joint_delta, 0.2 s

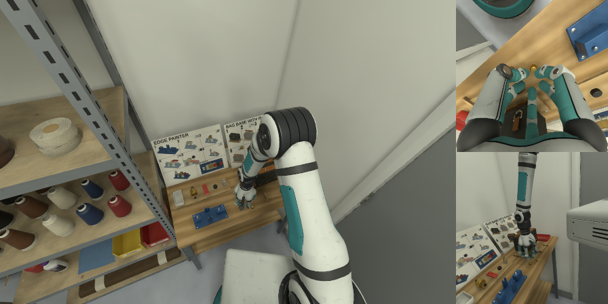R joints -22 47 115 0 18 -7, 476 164 65, 0 0 -100, 88 48 0, 27, tips 0 -21 146, 20 -7 146, 12 17 146, -13 18 146, -20 -7 146. Torso joints 829. Base. Camera 21 197 953, 66 8 -75, 12 -99 0

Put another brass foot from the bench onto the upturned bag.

R497529484500487503501t500500500i499500500m500500500r501499500l501501500 B500500500
